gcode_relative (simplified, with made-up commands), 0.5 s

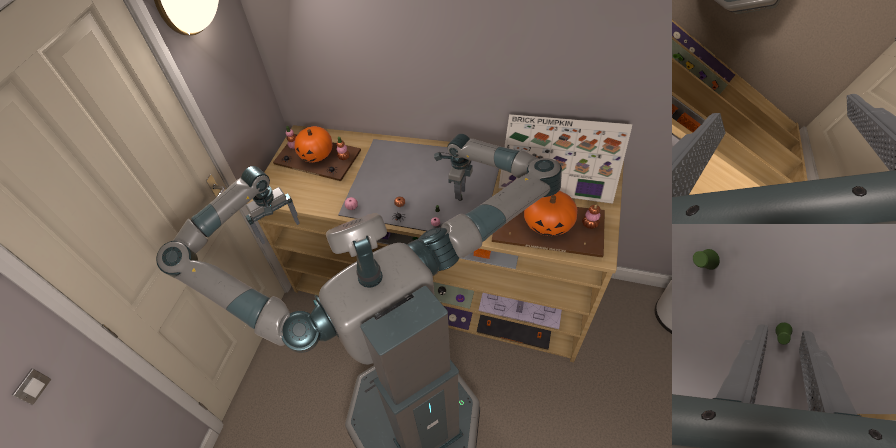R 424 -593 47, 0 0 -100, 54 -84 0, 34. L 507 127 293, 0 0 -100, 0 100 0, 128. Base. Camera -650 233 1581, 62 -17 -76, -47 -86 -20

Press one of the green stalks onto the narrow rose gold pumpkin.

T1 G91 G1 X0.1 Y0.0 Z-14.6
